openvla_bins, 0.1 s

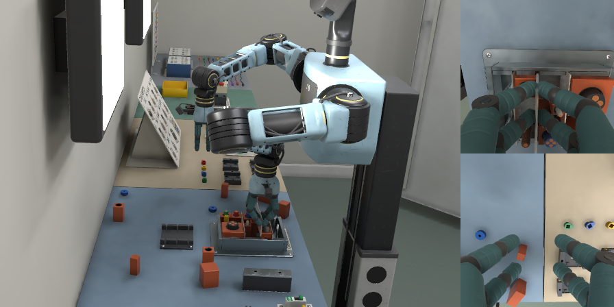R -90 -31 1931, -6 93 36, -5 -36 93, 37, tips 19 -27 131, 19 27 131, -19 27 131, -19 -27 131. L 85 181 1635, -7 94 33, -100 -4 -8, 0, tips 18 6 130, 19 -7 131, -19 -7 131, -19 6 131. Base. Camera 1722, 6 -93 -36

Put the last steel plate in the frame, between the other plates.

128 128 128 128 128 128 85 128 128 128 128 128 128 128 128 128 128 128 128 128 129 128 130 128 128 0 128 128 128 128 128 128 128 128 128 128 128 128 128 128 128
